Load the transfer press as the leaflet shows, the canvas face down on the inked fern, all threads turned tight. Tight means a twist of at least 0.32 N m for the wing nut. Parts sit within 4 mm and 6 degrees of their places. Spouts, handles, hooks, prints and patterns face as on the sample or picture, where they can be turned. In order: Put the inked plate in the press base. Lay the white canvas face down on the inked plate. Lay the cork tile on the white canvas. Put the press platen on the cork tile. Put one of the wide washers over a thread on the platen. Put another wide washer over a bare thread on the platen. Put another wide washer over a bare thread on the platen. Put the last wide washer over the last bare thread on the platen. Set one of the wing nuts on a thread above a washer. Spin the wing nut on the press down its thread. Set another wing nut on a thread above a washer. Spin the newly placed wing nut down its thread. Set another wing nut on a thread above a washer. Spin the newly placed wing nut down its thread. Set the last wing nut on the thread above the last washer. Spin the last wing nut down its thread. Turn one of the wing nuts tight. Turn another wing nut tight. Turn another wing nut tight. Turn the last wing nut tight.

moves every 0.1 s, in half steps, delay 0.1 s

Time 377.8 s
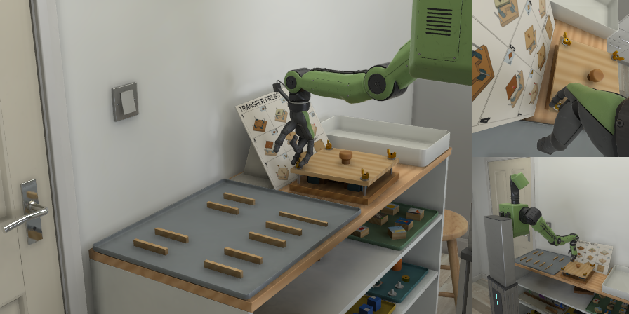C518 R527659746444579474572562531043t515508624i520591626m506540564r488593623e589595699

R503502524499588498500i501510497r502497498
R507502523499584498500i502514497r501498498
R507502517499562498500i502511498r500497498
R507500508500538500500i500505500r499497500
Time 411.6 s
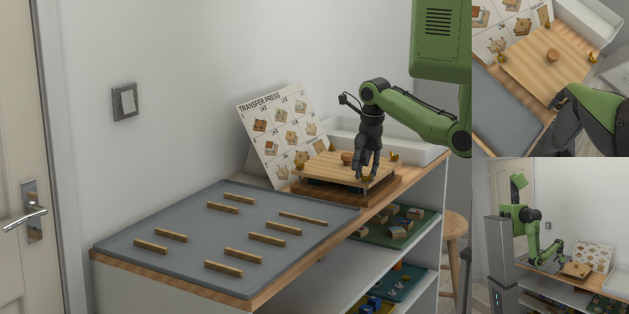C518 R573659707467582453534557575040t515508624i520585627m506540564r485597622e633622661

Ri495516497
Ri496513497
Ri496510497
R501504497i496508497
hold
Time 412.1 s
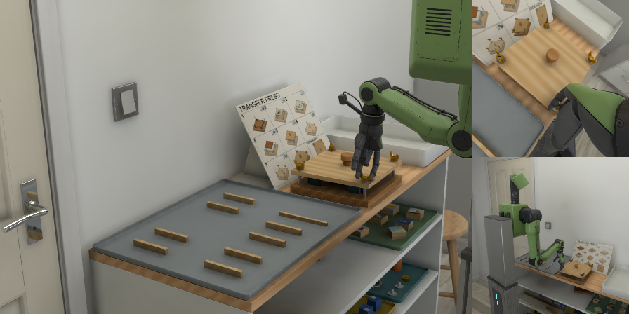C518 R574659708467582453535557575038t515508624i520582627m506540564r486596622e633622661

Ri496515498
Ri497518498
Ri497518498
Ri497518498
Ri497518497
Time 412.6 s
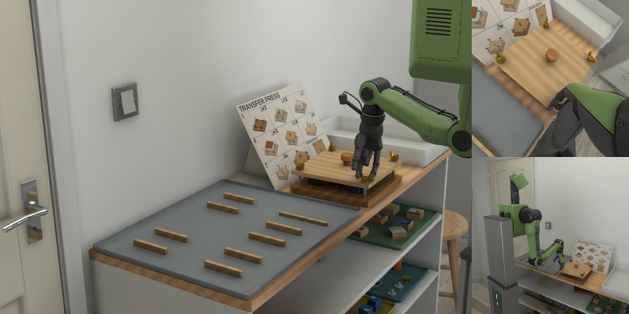C518 R574659707467582454535557575039t515508624i521583627m506540564r486596622e634622661

Ri497518497
Ri497518497
R503504495499490498500
R507506489501460496500
R514506485502434493500i497518497
R519508486502422493500r503489500
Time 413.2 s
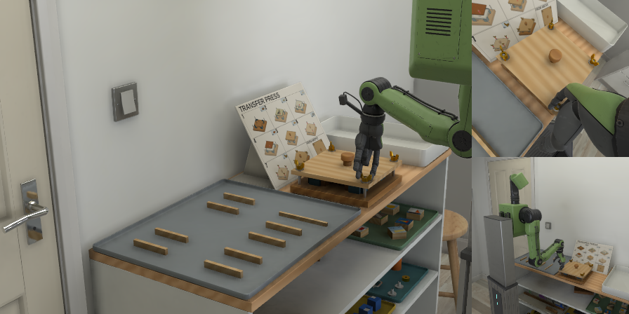C518 R575659706477583449521555581041t515508624i520588627m506540564r487594622e634622661

R519506488502420493500i498514497r503490500
R520500490502424493500i500509497r502491500
R519488494505430494500i502507497
R518478497505438496500i504507497
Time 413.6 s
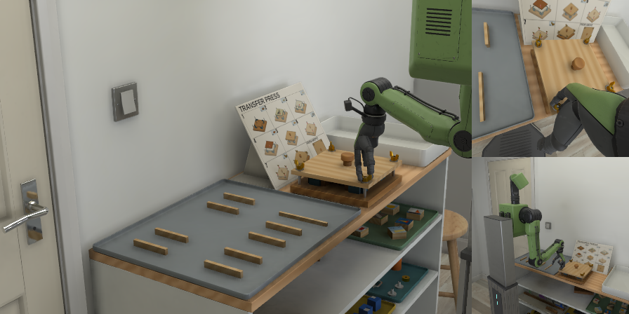C518 R581659704511585448477553582047t515508624i519599625m506540564r490585622e634622661

R514470498505448496500i503500499
R510466499506460498500i501495501
R508472500504474501500i499493502
R504486501502486499500
